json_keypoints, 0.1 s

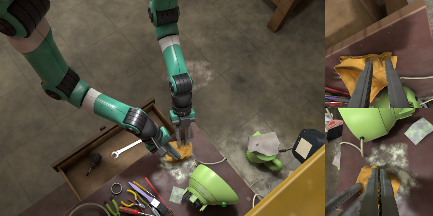R 342 6 569, 51 33 -80, -8 -90 -42, 2. L 311 70 522, 49 -24 -84, 43 90 0, 20. Base. Camera 513 -270 1663, -28 29 -91, 61 79 6
{"right": {"points": [280.5, -33.2, 664.3, 342.7, 15.8, 573.4, 340.9, -3.7, 564.3]}, "left": {"points": [251.7, 98.7, 622.5, 319.4, 88.5, 522.0, 302.0, 52.4, 521.9]}, "base": [0.0, 0.0, 0.000]}

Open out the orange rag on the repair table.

{"right": {"points": [280.5, -33.2, 664.3, 342.6, 15.1, 573.1, 340.9, -3.0, 564.6]}, "left": {"points": [251.1, 99.1, 622.2, 318.4, 87.2, 522.0, 302.7, 54.7, 521.8]}}
